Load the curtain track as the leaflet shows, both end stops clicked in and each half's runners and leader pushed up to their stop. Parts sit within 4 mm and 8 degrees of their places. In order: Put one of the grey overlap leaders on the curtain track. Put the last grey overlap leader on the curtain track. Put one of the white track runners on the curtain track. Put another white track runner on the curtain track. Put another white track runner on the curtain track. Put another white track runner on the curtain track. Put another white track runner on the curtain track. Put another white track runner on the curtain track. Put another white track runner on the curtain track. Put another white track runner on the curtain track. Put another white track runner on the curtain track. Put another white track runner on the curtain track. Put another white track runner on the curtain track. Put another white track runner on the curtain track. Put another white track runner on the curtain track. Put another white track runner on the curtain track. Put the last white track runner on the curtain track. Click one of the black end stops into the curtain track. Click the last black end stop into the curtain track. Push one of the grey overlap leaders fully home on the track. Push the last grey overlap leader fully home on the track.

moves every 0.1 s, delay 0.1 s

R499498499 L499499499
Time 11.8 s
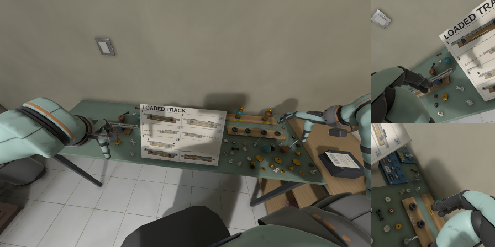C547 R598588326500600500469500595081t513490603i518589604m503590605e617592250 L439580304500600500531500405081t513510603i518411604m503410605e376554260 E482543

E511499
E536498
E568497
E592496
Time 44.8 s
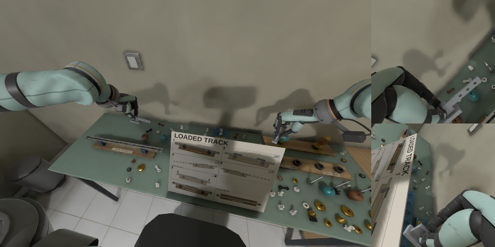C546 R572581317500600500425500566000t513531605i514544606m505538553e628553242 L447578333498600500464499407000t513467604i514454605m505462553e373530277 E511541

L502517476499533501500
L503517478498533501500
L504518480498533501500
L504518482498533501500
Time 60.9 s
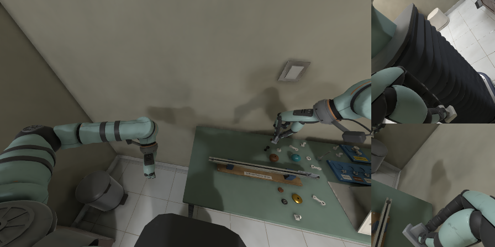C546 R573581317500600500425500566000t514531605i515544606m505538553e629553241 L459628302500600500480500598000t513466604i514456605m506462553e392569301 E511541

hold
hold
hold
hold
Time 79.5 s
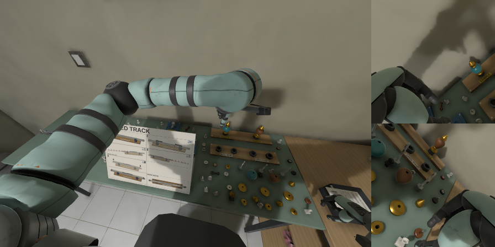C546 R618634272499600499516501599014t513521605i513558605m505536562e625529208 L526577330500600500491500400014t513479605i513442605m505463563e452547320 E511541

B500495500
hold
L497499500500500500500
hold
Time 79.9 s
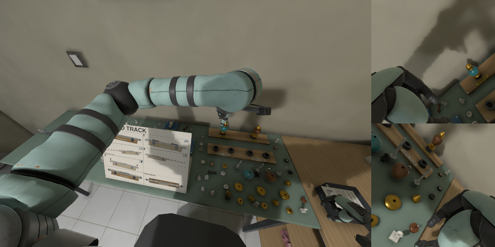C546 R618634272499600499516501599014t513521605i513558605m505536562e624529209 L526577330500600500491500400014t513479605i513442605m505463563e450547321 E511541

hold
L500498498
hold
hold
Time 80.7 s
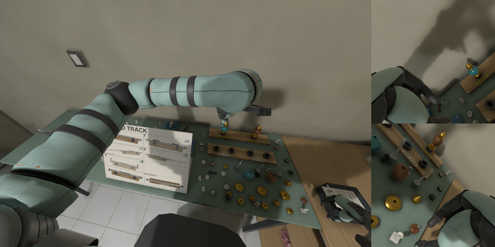C546 R619636272499600499516501599014t513521605i513558605m505536562e626532209 L526579329500600500487500401014t513479605i513442605m505463563e450550321 E511541

R497522507501498499500 L491528479501522500500
R497518507 L489535474501527500500e478558493
R497511504 L488541470501530500500
R498505501 L487543469501532500500
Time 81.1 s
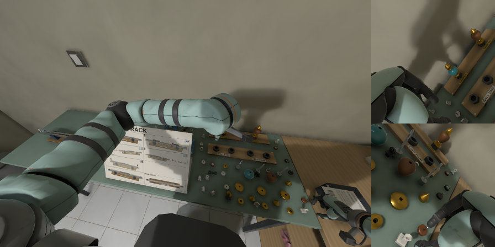C546 R618644275500600500514500599014t513521605i513558605m505536562e628541212 L522593319500600502454501411014t513479605i513442605m505463563e441573318 E511541

L487543469501532500500
L488542469501532500500
L488543470501532501500
R499498500 L489543473501533501500
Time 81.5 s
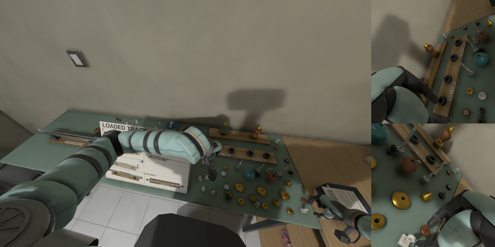C546 R618645276500600500514500599014t513521605i513558605m505536562e629542212 L518610308501600503421503438014t513479605i513442605m505463563e431588311 E511541

L490544477501532501500
L493547484501529501500
L495550490501525501500
L497543495501518501500
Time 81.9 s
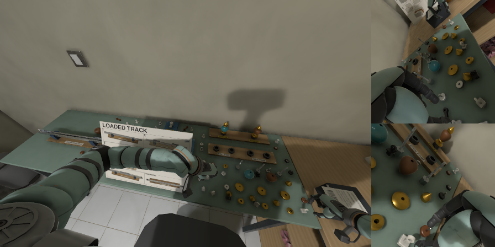C546 R618645276500600500514500599014t513521605i513558605m505536562e629542212 L515633298501600505401502486014t513479605i513442605m505463563e418598301 E511541

L499532498500511500500
L499517499500505500500
L499505499
hold
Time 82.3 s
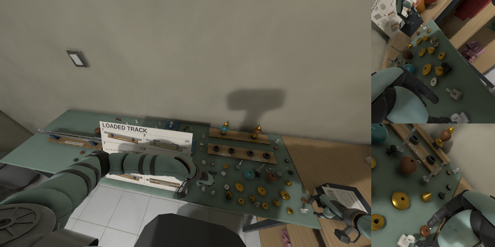C546 R618645276500600500514500599014t513521605i513558605m505536562e629542212 L514645297501600505400501500014t513479605i513442605m505463563e417600299 E511541

hold
R499506499500499500500t500503500i500497500 L499502500t500497500i500502500
R498514499500498500500t500506500i500495500 L498506501500501500500t500497499i500501500
R499516499500498500500i500495500 L498513501t501493498i501505499m500500498
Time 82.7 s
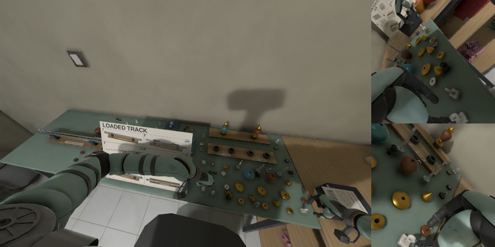C546 R618647276500600500513500599013t513521605i513557605m505536562e629543212 L514646297501600505400501500013t513479605i513442605m505463563e418600299 E511541

R499514499t499505500i500494500 L498517501t500500499i500501500m500500499
R499509500t500505500i501494500 L498514501t500498500i500503500
R499505500t500505500i501494500 L499509500t500495499i500505499m500500498
Rt500505500i501494500 L499504500m500500497
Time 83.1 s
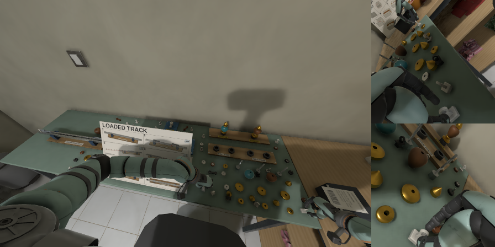C546 R618654276500600500511500599002t513529605i513549606m505536562e630550213 L514653298501600505400501501008t513475604i513445605m505463561e417603297 E511541

Rt500505500i501494500 Lt500502501i500499501m500500501
Rt500505500i501495499 Lt500501500i500501500m500500502
Rt500502499i500497499 L499499499t499505502i499497501
Rt500506498i500494498m500500499 Lt500503501m500500501
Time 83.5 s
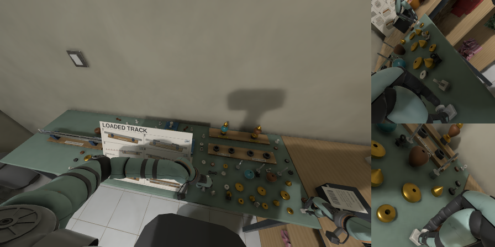C546 R618654276500600500511500599000t513532605i514545606m505536562e630550213 L514654298501600505400501501005t513473603i513448605m505463561e418603297 E511541

R499499499t501509496i501491496m500500497 Lm500500501
Lt500497500i500502500
Rt501509497m500500497 Lt500494500i501505500
Ri501492497m500500497
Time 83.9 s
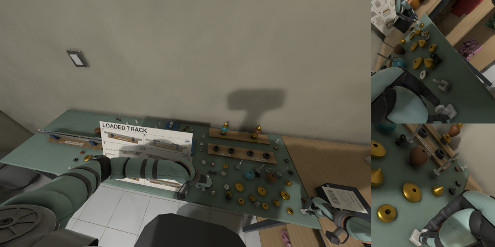C546 R618654276500600500512500599000t513533604i514544605m505537559e630550213 L514654298501600505400501501007t513474605i513447605m505464562e418603297 E511541

Lt500495500i501505500
Lt500495500i500505500
Rm500500497 Lt500495500i500505500
Lt500495500i501505500
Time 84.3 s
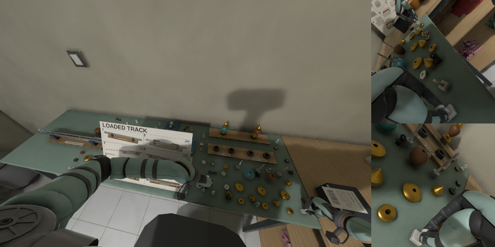C546 R618654276500600500511500599000t513534604i514544605m505537557e630550213 L514654298501600505400501501000t513469605i514452606m505463562e418603297 E511541

Lt500499499i500503499
Rm500501498 Lt500495498i501506498m500500499
Lt501492496i501508496m500500497
Li501507497
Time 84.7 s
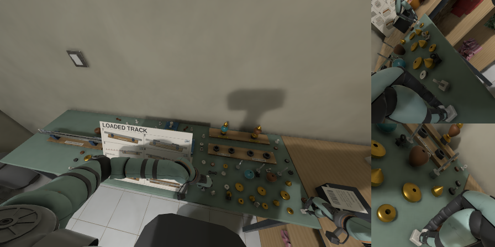C546 R618654276500600500511500599000t512534604i514544605m505537554e630550213 L514654298501600505400501501000t513467604i514455605m505463562e418603297 E511541

Lt501491497i501507497m500500497
Lt501492498m500500497
hold
Lm500500497
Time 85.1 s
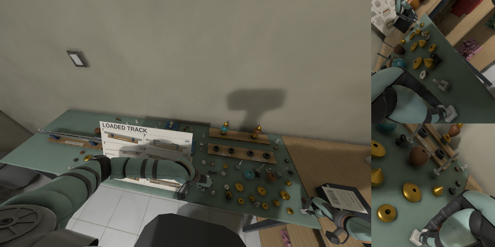C546 R618654276500600500511500599000t512534604i514544605m505538553e630550213 L514654298501600505400501501000t513466604i514455605m505463558e418603297 E511541

hold
hold
R499492499 L499492500m500500498
R499483499 L499484500499500500500
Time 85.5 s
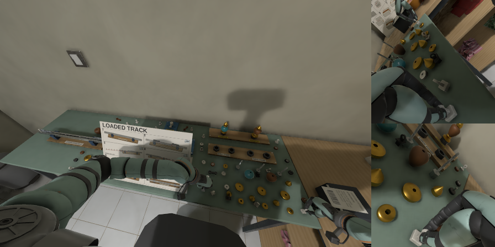C546 R618653276500600500511500599000t512534604i514544605m505538553e630549213 L514653298501600505400501501000t513466604i514455605m505463555e417602297 E511541

R499471500 L499471499498500500500
R499460500 L499460499498500500500m500499498
R498454499 L499455499498501500500
R498456499 L499457500497500500500
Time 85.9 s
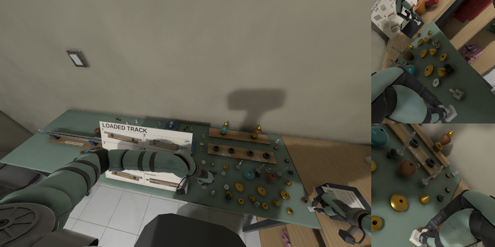C546 R618638276500600500512500599000t512534604i514544605m505538553e627535210 L514638298501600503400501501000t513466604i514455605m505462553e417595303 E511541

R499467499 L499467500
R500479499 L499479500499500500500
R500490499 L499490499
L499496499
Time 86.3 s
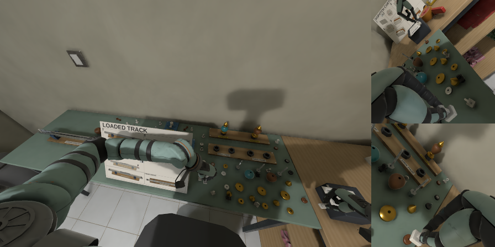C546 R618628276500600500512500599000t512534604i514544605m505538553e625527208 L514628298501600500400501501000t513466604i514455605m505462553e418589307 E511541

hold
hold
L499499499
B500502500
B500506500
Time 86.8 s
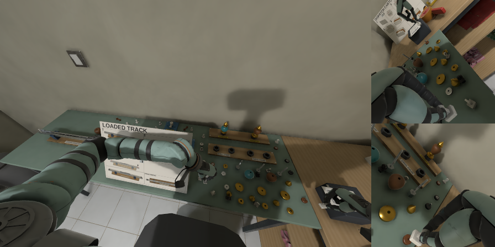C546 R618628276500600500512500599000t512534604i514544605m505538553e624526208 L514628298501600500400501501000t513466604i514455605m505462553e418589308 E511541

B500511500
R497497500 B500516500
B500521500
B500525501
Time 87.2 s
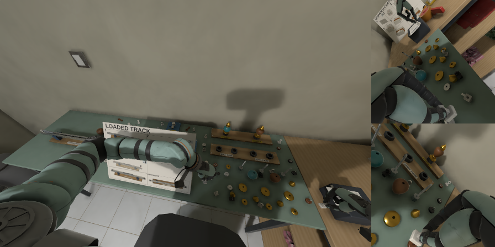C546 R617628276500600500511500599000t512534604i514544605m505538553e623526208 L513628298500600500400500501000t513466604i514455605m505462553e416589308 E511541

B500530501
B500534500
B500537500
R498498499 B500541501
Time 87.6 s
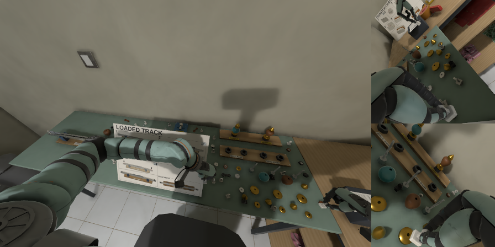C546 R617628276500600500511500599000t512534604i514544605m505538553e626526208 L513628298501600500400501501000t513466604i514455605m505462553e419589307 E511541

B500546501
B499549501
B499552501
Rt502509497i501492498 B500556500
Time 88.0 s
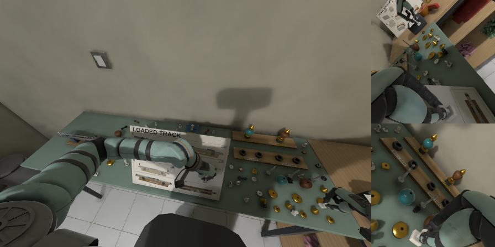C546 R617628276500600500511500599000t512534604i514544605m505538553e627526208 L513628298501600500400501501000t513466604i514455605m505462553e420589307 E511541

B500559500
B500561501
B500564501
B500566501
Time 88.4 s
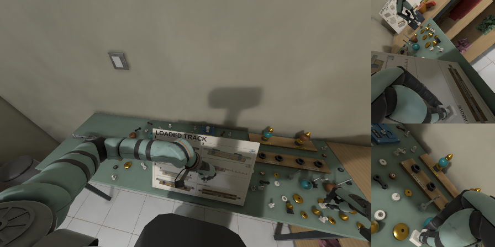C546 R617628276500600500511500599000t513534604i514544606m505538553e624526208 L514628298500600500400500501000t513466604i514455605m505462553e417589308 E511541

B499568501
B499570501
B500572501
B500572501
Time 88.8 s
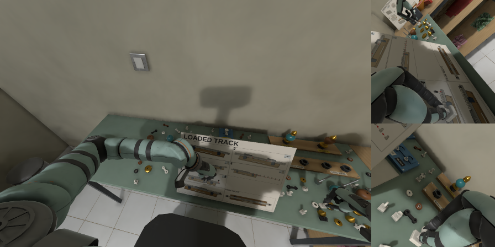C546 R618628276500600500511500599000t513534604i514544606m505538553e628526208 L514628298501600500400501501000t513466604i514455605m505462553e421589307 E511541

Lt502492497i501507498 B500573501
B500574501
B500575501
B499574501
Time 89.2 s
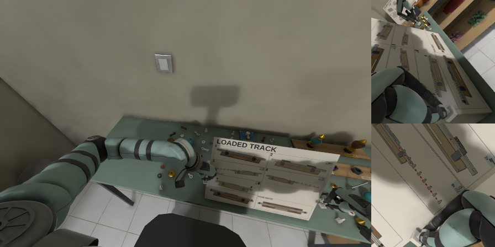C546 R618628276500600500512500599000t513534604i514544606m505538553e624526208 L514628298501600500400501501000t513465604i514455606m505462553e417589307 E511541

B499574501
B500573501
B500573501
B500571501
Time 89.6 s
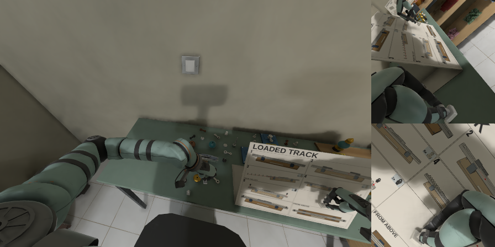C546 R618628276500600500512500599000t513534604i514544606m505538553e628526208 L514628298501600500400501501000t513465604i514455606m505462553e422589307 E511541

B500570501
B500568501
B499566501
B499564501
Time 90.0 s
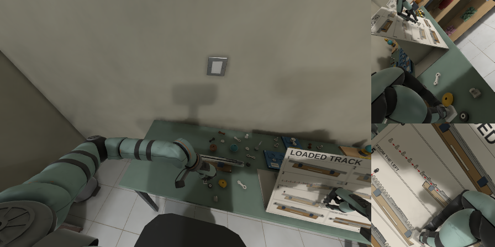C546 R618628276500600500512500599000t513534604i514544606m505538553e625526208 L514628298501600500400501501000t513465604i514455606m505462553e418589307 E511541

B500561501
B500559501
B500556500
B500552500
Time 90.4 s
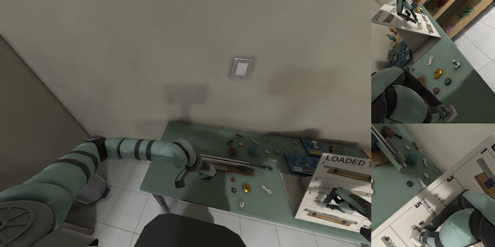C546 R618628276500600500511500599000t513534604i514544606m505538553e625526208 L514628298501600500400501501000t513465604i514455606m505462553e418589307 E511541

B500549501
B500545501
B500542501
B500538500
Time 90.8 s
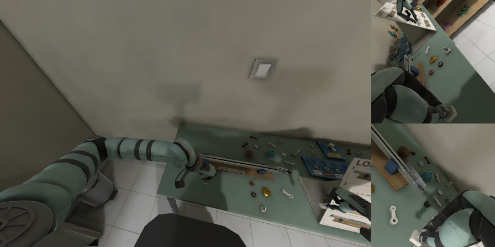C546 R618628276500600500512500599000t513534604i514544606m505538553e625526208 L514628298501600500400501501000t513465604i514455606m505462553e418589308 E511541

B499534500
B499529500
B500525501
B500521501
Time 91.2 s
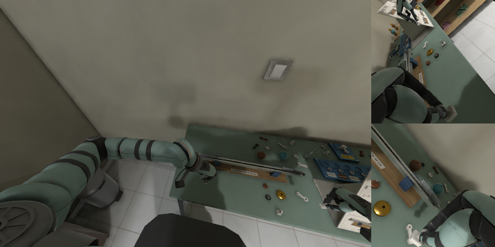C546 R618628276500600500512500599000t513534604i514544606m505538553e627526208 L514628298501600500400501501000t513465604i514455606m505462553e420589307 E511541

B500516500
B500511500
B500507500
hold
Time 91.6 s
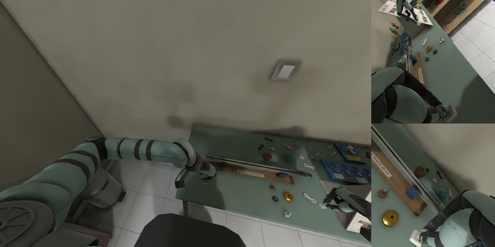C546 R618628276500600500512500599000t513534604i514544606m505538553e625526208 L514628298501600500400501501000t513465604i514455606m505462553e418589307 E511541

hold
hold
hold
Lt500493498i501509497
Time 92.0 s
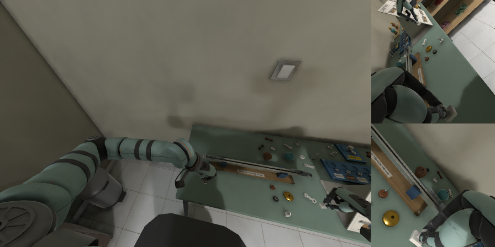C546 R618628276500600500511500599000t513534604i514544606m505538553e624526208 L514628298501600500400501501000t513465604i514455606m505462553e418589308 E511541

hold
hold
hold
hold
